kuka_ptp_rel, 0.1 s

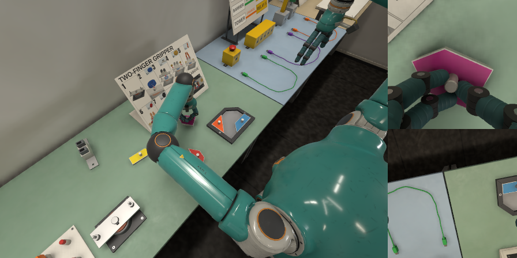R joints 42 135 13 99 -41 104 118, 364 -353 335, 0 0 -100, 0 100 0, 126, tips 0 -75 146, 12 74 147, -12 74 147. L joints 118 43 -83 72 -83 86 -69, 603 73 36, 0 1 -100, -56 -83 -1, 1, tips 0 11 145, 12 -11 147, -12 -2 144. Torso joints 362. Base. Camera 155 373 768, 44 -33 -84, -63 -78 -2

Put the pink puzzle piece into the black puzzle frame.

L: PTP_REL {A1 0.70, A2 0.17, A3 0.36, A4 -0.12, A5 0.42, A6 0.85, A7 -0.10}
L: GRIP(0.0)
